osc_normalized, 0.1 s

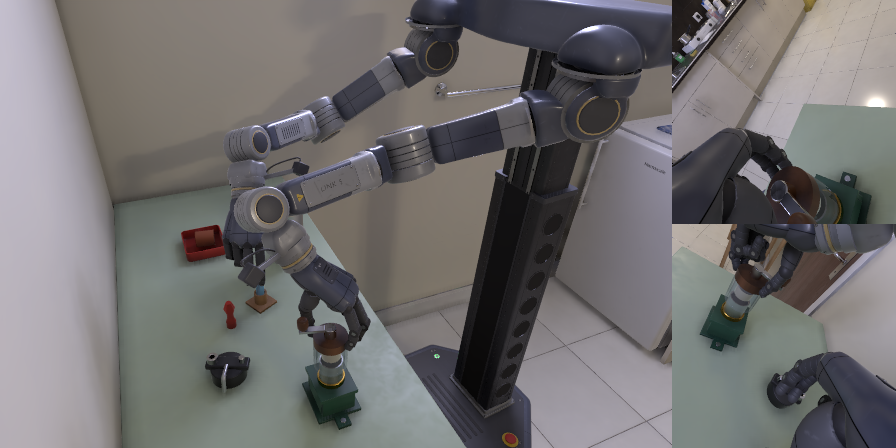R 596 -7 1004, 0 0 -100, 41 91 0, 54, tips 15 12 124, 24 81 125, 6 82 126, -10 40 66, -21 39 60. L 547 212 1004, 0 0 -100, 72 -69 0, 48, tips 15 -15 124, 24 -79 125, 6 -77 126, -10 -43 56, -22 -42 51. Base. Camera 796 709 1575, -38 -75 -54, -89 45 1

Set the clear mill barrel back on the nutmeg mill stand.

[0.000, 0.000, 0.000, 0.000, 0.000, 0.000, -0.12, 0.000, 0.000, 0.000, 0.000, 0.000, 0.000, 0.000, 0.000, 0.000, 0.000, 0.000, 0.000, 0.000, 0.000, 0.000, 0.000, 0.002, -0.017, 0.000, 0.000, 0.000, 0.31, 0.000, 0.000, 0.000, 0.000, 0.000, 0.000, 0.000, 0.000, 0.000, 0.000, 0.000, 0.000, 0.000, 0.000, 0.000, 0.000, 0.000, 0.000]
